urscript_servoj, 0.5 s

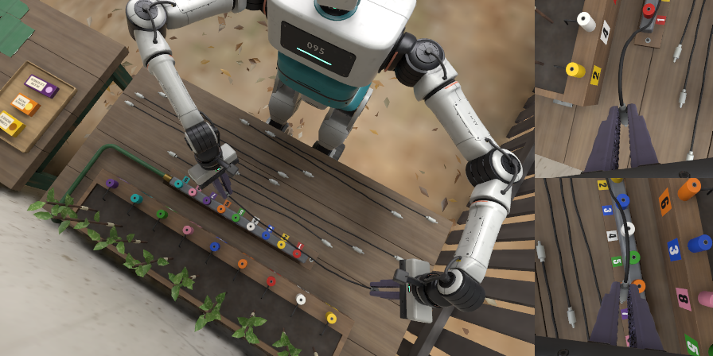R joints 107 26 -112 91 -80 58 -11, 550 -59 144, 23 24 -94, 94 -32 15, 11. L joints 84 61 -71 66 -87 86 -65, 576 445 185, 25 -22 -94, -92 -35 -16, 11. Torso joints 335. Base. Camera 632 154 1040, -20 -13 -97, -50 86 -2
servoj([1.8638, 0.4614, -1.9502, 1.5835, -1.3954, 1.0060, -0.1926]) # right
rq_move(233) # right
servoj([1.4720, 1.0627, -1.2332, 1.1597, -1.5176, 1.5087, -1.1392]) # left
rq_move(232) # left
set_torso([0.335])
set_base([0.000, 0.000, 0.0000])

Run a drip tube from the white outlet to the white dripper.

servoj([1.8171, 0.6393, -1.9162, 1.7742, -1.5704, 0.6807, 0.0499]) # right
rq_move(254) # right
servoj([1.3958, 1.0904, -1.1058, 1.1446, -1.2902, 1.3463, -1.0443]) # left
rq_move(254) # left
set_base([0.000, 0.000, 0.0003])
